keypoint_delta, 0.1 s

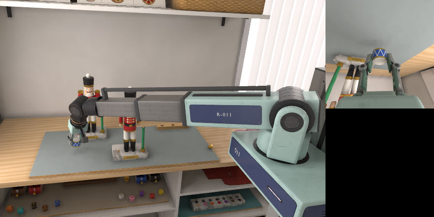R -366 628 1064, -24 91 34, -81 0 -58, 37. Base. Camera 705, 2 38 92, 100 -6 0

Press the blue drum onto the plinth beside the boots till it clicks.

R532492487511499488563499545
